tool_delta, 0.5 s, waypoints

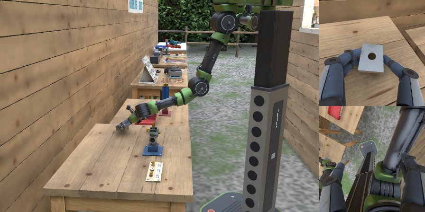R 554 -37 2305, -4 100 1, 86 3 51, 126, tips 0 -75 146, 12 74 147, -12 74 147. L -214 652 1897, -71 62 33, 43 0 90, 45, tips 0 31 145, 12 -31 147, -12 -31 147. Base. Camera 1544, 0 27 96, 100 -1 0

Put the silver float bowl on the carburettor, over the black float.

R500502500500500500500 L524458386556501455485t500492498i500507499m500507499 B500500500
